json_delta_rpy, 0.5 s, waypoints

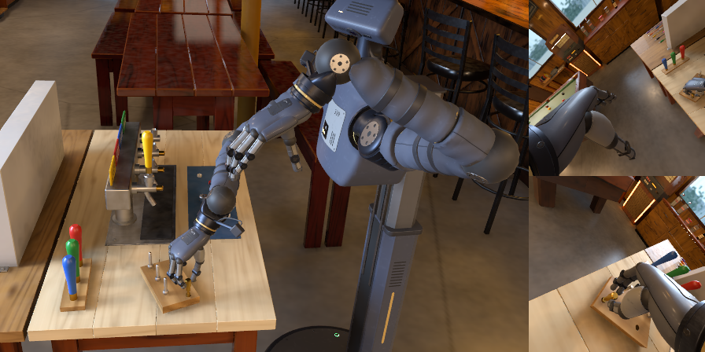R 515 163 71, 0 0 -100, 90 43 0, 17, tips 15 31 124, 24 64 125, 6 62 125, -10 41 66, -21 39 59. L 403 440 528, 0 0 -100, -100 0 0, 96, tips 15 12 123, 21 -106 124, 4 -106 125, -13 -107 122, -28 -104 102. Base. Camera 609 1285 969, -21 -86 -47, -98 20 6

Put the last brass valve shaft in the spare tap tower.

{"right": {"position": {"x": -0.1, "y": 0.1, "z": 0.2}, "grip": 0.00, "thumb": {"thumb_x": 0.1, "thumb_y": 4.6, "thumb_z": -0.4}, "index": {"index_x": 0.0, "index_y": -6.5, "index_z": 0.1}, "middle": {"middle_x": 0.0, "middle_y": -6.9, "middle_z": 0.4}, "ring": {"ring_x": 0.0, "ring_y": 0.0, "ring_z": 0.1}, "little": {"little_x": 0.3, "little_y": -0.5, "little_z": -0.6}}}
